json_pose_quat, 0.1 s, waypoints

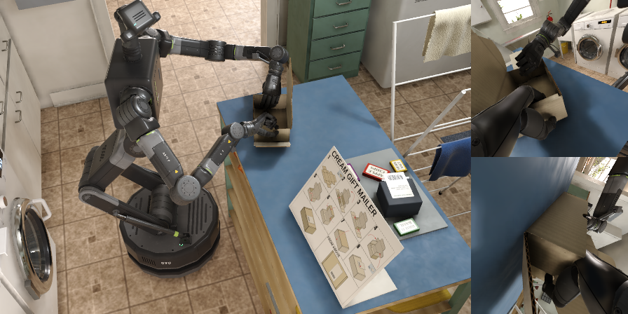R 557 -100 60, 94 -12 -31, 11 99 -5, 0, tips 18 38 107, 20 51 108, 7 45 62, -10 43 56, -22 42 51. L 497 111 29, -33 -7 -94, 2 100 -8, 8, tips 17 -40 121, 21 -62 124, 4 -63 124, -12 -66 121, -28 -65 109. Base. Camera 402 -1499 1412, -2 68 -73, 100 -2 -4
{"right": {"position": [0.557, -0.100, 0.060], "rotation": [0.585, 0.029, 0.809, -0.050], "gripper": 0.000, "thumb": [0.018, 0.038, 0.107], "index": [0.020, 0.051, 0.108], "middle": [0.007, 0.045, 0.062], "ring": [-0.010, 0.043, 0.056], "little": [-0.022, 0.042, 0.051]}, "left": {"position": [0.497, 0.111, 0.029], "rotation": [0.169, -0.019, -0.985, 0.037], "gripper": 0.008, "thumb": [0.017, -0.040, 0.121], "index": [0.021, -0.062, 0.124], "middle": [0.004, -0.063, 0.124], "ring": [-0.012, -0.066, 0.121], "little": [-0.028, -0.065, 0.109]}, "base": [0.000, 0.000, 0.000]}

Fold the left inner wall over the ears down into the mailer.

{"right": {"position": [0.559, -0.100, 0.055], "rotation": [0.592, 0.031, 0.803, -0.051], "gripper": 0.001, "thumb": [0.020, 0.057, 0.092], "index": [0.022, 0.035, 0.096], "middle": [0.007, 0.044, 0.063], "little": [-0.021, 0.041, 0.051]}, "left": {"position": [0.494, 0.116, 0.016], "rotation": [0.181, -0.013, -0.983, 0.024], "gripper": 0.000, "thumb": [0.017, -0.052, 0.117], "index": [0.021, -0.051, 0.120], "middle": [0.004, -0.058, 0.123], "little": [-0.027, -0.062, 0.108]}}
